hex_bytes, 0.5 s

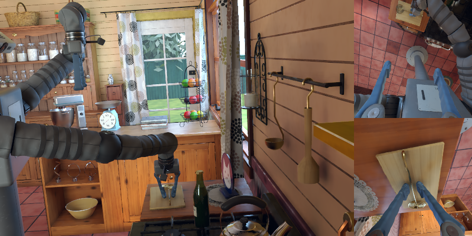R -74 577 1449, -2 95 32, -100 0 -5, 21. L -364 94 1340, 0 100 0, 16 0 -99, 124. Camera 1382, -1 18 98, 100 7 0

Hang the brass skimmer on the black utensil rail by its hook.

8058057FD801809802FFF8008008008008007FF000
